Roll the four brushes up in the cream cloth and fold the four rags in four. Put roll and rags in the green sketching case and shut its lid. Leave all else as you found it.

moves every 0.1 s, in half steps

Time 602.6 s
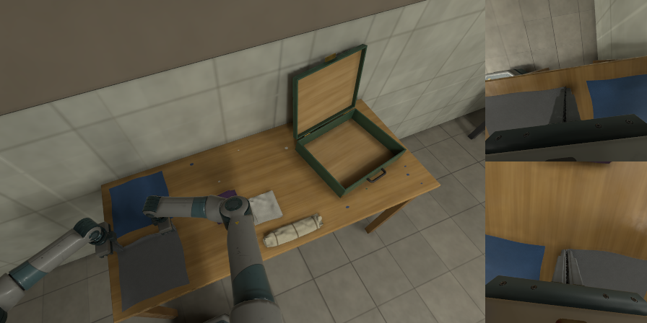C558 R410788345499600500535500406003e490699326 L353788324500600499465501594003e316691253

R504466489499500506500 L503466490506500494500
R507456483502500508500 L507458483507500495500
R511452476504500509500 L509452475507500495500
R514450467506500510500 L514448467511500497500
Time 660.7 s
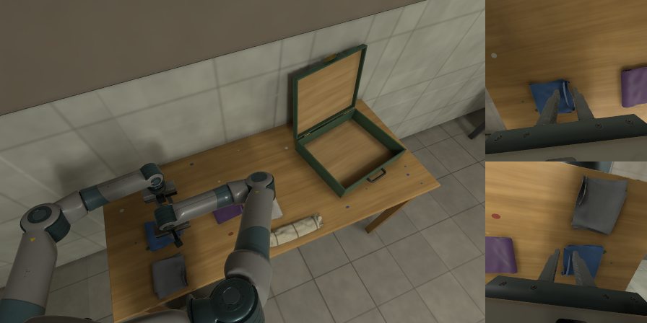C558 R422768333488599509407492465033e511702351 L408767362496599490594507535033e349677314

hold
hold
R496498498
hold
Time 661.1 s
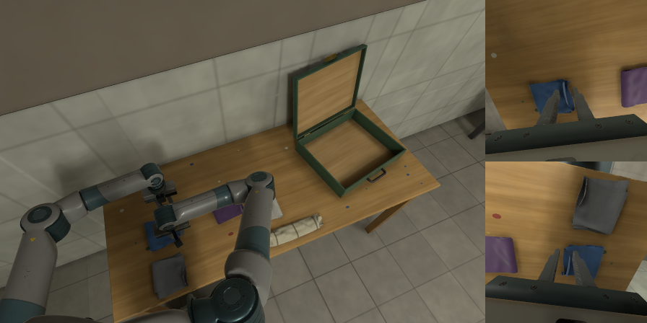C558 R422768333489599509407492465033e511702352 L408767362497599490594507535033e349677314

L495500497
hold
hold
hold
hold
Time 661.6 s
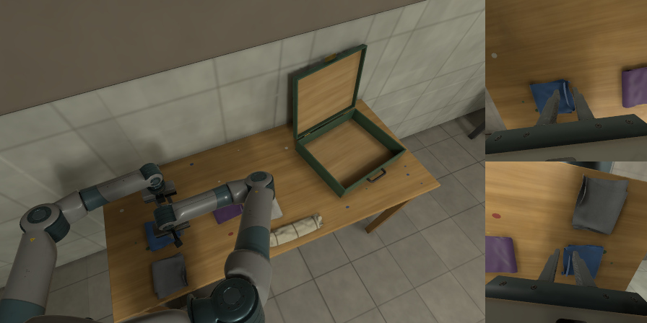C558 R422768333488599509407492465033e510702352 L407768362497599490594507535033e349677314

R489500478498500499500 L487498486501500498500
R477502455497502496503e455508503 L475500475503498499503
R461504426497502494500 L457504458504498497500
R450504409495504493500 L445506447506496497500
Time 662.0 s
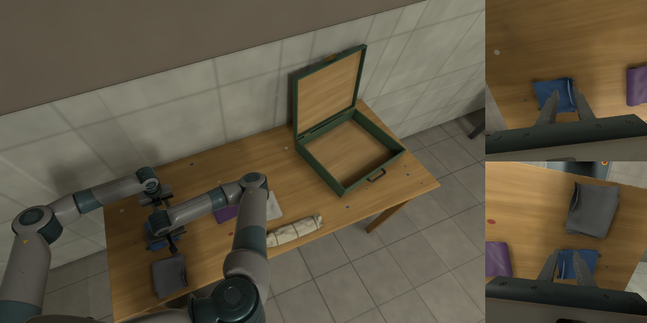C558 R418768326491599507406494465036e505704352 L403768358497600491593506535036e343677312

R444506394493504492500 L437508440506496497500
R443508391493504492500 L436508438506496497500e415498460
R443512391494504490500 L439510437506496497500e415498456
R446516395494504490500 L439516437506496497500e419500453
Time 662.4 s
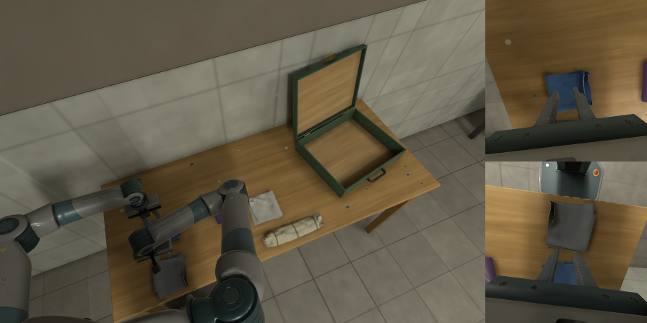C558 R409770308496600504405497468036e486710349 L393770348499600496593502538036e329676305

R447526400495504488500e388530468 L446526436508496493500
R452538408496504486500e392512473 L450538438509496491500
R461548426498504487500e410510473 L459548446508496493500
R471554445499504490500e437516473 L470554459507498495500
